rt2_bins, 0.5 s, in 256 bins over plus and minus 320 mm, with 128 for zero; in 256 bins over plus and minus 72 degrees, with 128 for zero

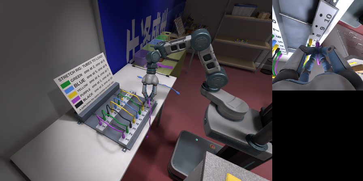R 540 175 938, -17 43 -89, -89 31 32, 5, tips 0 -11 157, 10 0 158, 0 14 160, -13 0 159. Base. Camera 326 731 1515, 37 -66 -66, -87 -49 1

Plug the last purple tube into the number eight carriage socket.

0 131 129 123 130 129 127 255 128 128 128 128 128 128 128 128 128 128 128 128 128 128 128
